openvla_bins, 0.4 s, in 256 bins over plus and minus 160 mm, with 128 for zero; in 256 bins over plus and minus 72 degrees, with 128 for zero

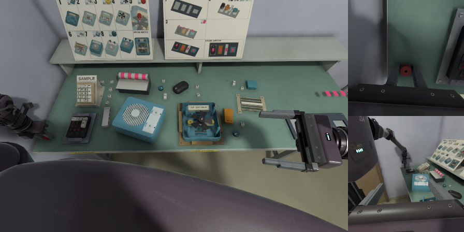R 224 49 366, -96 -6 28, 19 -87 45, 110. L -623 100 739, 0 51 86, 100 -2 1, 32. Base. Camera 703, 0 -50 -86

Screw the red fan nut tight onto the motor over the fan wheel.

128 128 128 128 128 128 255 128 128 127 128 128 128 46 128 128 128
